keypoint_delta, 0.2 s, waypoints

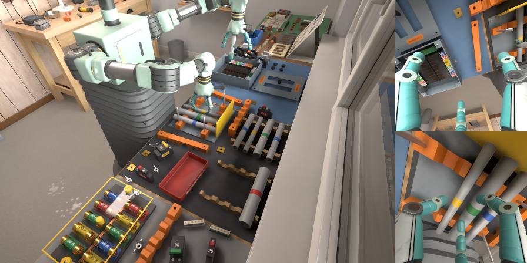R 7 673 849, -3 100 -4, -49 -5 -87, 64, tips 0 -38 147, 36 21 147, -35 20 147. L 174 482 1079, 0 100 0, -32 0 -95, 142, tips 0 82 147, 71 -41 147, -71 -41 147. Base. Camera 1492, -3 70 71, 100 4 0

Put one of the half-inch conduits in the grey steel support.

R499431490522498507496504500t500495500i504502500m497502500 L507500517503501502501499502 B500500500
